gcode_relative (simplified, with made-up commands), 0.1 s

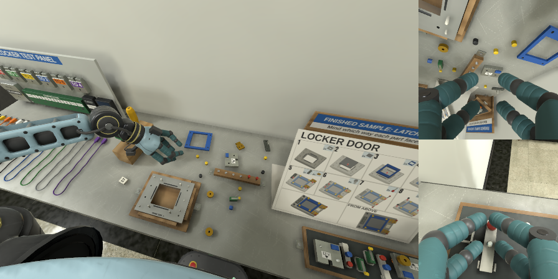R 263 -661 46, -70 -11 -71, -16 99 0, 2, tips 18 -9 131, 19 9 130, -19 15 131, -19 -14 131. L 409 209 161, 29 -57 -77, 89 46 0, 21, tips 19 18 131, 19 -19 131, -19 -18 131, -19 18 131. Base. Camera 127 18 613, 61 16 -77, 25 -97 0

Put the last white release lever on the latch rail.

T1 G91 G1 X0.0 Y0.0 Z0.0 A0.0 B0.0 C0.0 S24.9
T1 M100 (thumb) 0.0 -1.5 -0.8
T1 M100 (index) 0.0 0.4 -1.1
T1 M100 (ring) 0.0 -0.9 -0.1
T2 G91 G1 X0.0 Y0.0 Z0.0 A0.0 B0.0 C0.0 S20.7
